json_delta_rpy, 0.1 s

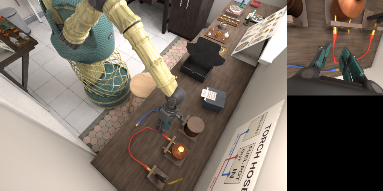R 788 -534 102, -5 -33 -94, -49 -82 31, 36. Base. Camera 805 -814 889, -20 47 -86, 93 37 -2

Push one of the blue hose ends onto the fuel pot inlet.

{"arm": {"position": {"x": -8.7, "y": 1.3, "z": 0.4}, "rotation": {"roll": 0.7, "pitch": -2.1, "yaw": -3.8}}}
